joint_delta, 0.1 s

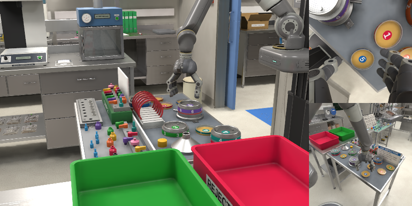R joints 26 37 15 117 -28 31 32, 522 -114 66, 1 0 -100, 80 -61 1, 100, tips 0 -63 176, 30 59 178, 0 60 178, -30 60 178. Torso joints 884. Base. Camera 962 1497 539, -17 -94 -30, -98 18 -1

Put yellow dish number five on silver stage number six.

R503518479498504474521497t500503500i500499500m500498500r500498500 B500500500
